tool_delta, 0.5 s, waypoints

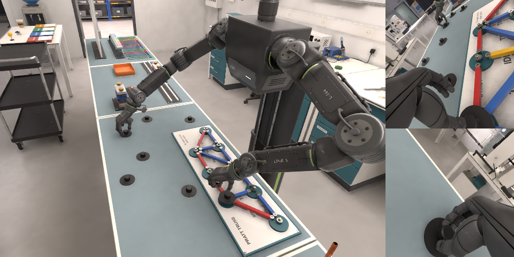R -332 721 1042, 0 100 0, -79 1 -61, 20, tips 12 20 105, 20 52 106, 5 52 106, -9 34 56, -18 33 51. L 121 662 620, 0 100 3, 88 1 -48, 43, tips 13 -11 104, 20 -67 106, 5 -67 106, -8 -33 53, -18 -33 48. Base. Camera 737, 2 55 83, 100 -3 0

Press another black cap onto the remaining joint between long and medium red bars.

R547473439500500500482t502522494i498491497m500492496r500500497l501500498 L486409498498499548501t500500500i500500500m500499500r500500501l500500502 B500500500
